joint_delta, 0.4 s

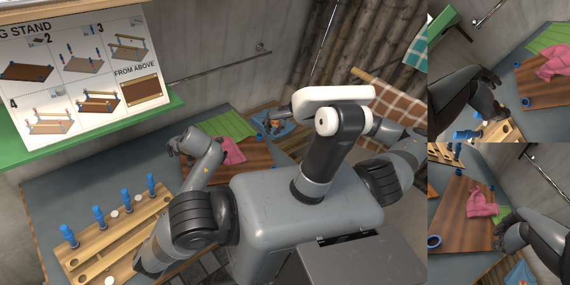R joints 41 75 -46 114 90 -51 -17, 558 -204 935, 1 0 -100, 53 85 1, 10, tips 17 33 124, 25 60 125, 6 60 125, -14 60 121. L joints 5 24 -27 144 -5 -112 49, 431 189 980, 2 -1 -100, -95 -30 -1, 59, tips 17 -9 124, 27 -84 125, 6 -85 125, -16 -85 121. Torso joints 657. Base. Camera -217 283 1730, 67 -20 -71, -23 -97 7

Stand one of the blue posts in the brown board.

R501499499500498499502501t500500500i500500500m500499500r500500500 L436191576498248522188501t500500500i500500500m500500500r500500500 B500500500
